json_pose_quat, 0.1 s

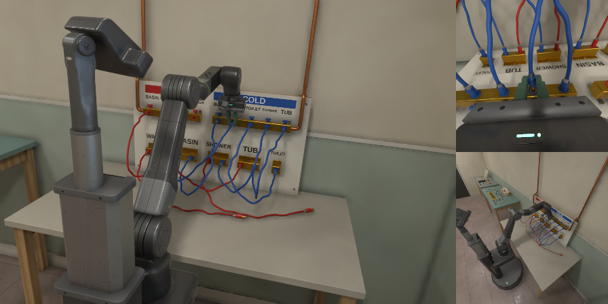R 739 -86 1140, 34 0 -94, -1 100 0, 16. Base. Camera -701 -380 1531, 92 19 -34, 23 -97 6
{"arm": {"position": [0.739, -0.086, 1.140], "rotation": [0.175, -0.005, 0.985, 0.000], "gripper": 0.016}, "base": [0.000, 0.000, 0.000]}

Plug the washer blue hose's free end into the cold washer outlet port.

{"arm": {"position": [0.745, -0.086, 1.140], "rotation": [0.175, -0.008, 0.985, 0.001], "gripper": 0.000}}
